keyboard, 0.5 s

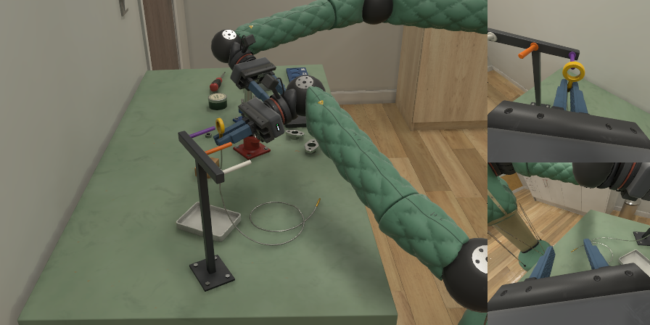R 58 529 1226, 59 44 -68, -73 -7 -68, 56. L -69 509 967, -87 26 -41, -43 0 90, 8. Camera 775, -2 50 86, 100 5 0

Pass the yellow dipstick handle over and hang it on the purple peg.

L> a35 f7 s18 x8
